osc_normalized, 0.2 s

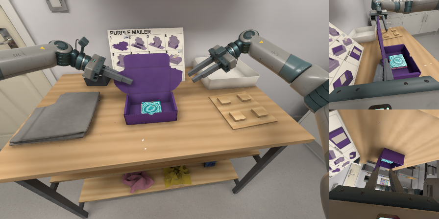R 671 -224 149, -9 87 -49, -98 -16 -11, 36. L 698 55 137, -4 -87 -50, -100 4 0, 2. Base. Camera 138 -14 461, 73 -11 -68, -16 -99 0

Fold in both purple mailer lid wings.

[0.181, 0.069, 0.002, 0.100, 0.097, -0.140, 0.44, 0.000, 0.000, 0.000, 0.000, 0.000, 0.000, 1.00, 0.000, 0.000, 0.000]
